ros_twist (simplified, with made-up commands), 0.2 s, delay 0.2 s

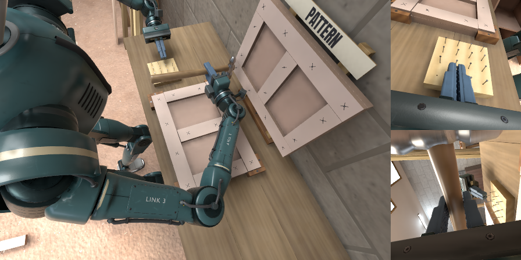R 483 86 129, -5 100 0, 0 0 -100, 23. L 365 277 54, 0 -89 -45, -100 0 0, 2. Base. Camera 250 -357 646, 19 39 -90, 94 -34 5

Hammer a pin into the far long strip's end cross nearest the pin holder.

right_twist: {linear: {x: 0.000, y: 0.000, z: 0.000}, angular: {x: 0.00, y: 0.00, z: 0.00}}
right_gripper: {position: 0.000}
left_twist: {linear: {x: 0.143, y: -0.170, z: 0.015}, angular: {x: 0.00, y: 0.00, z: 0.00}}
left_gripper: {position: 0.005}
cmd_vel: {linear: {x: 0.000, y: 0.000}, angular: {z: 0.00}}
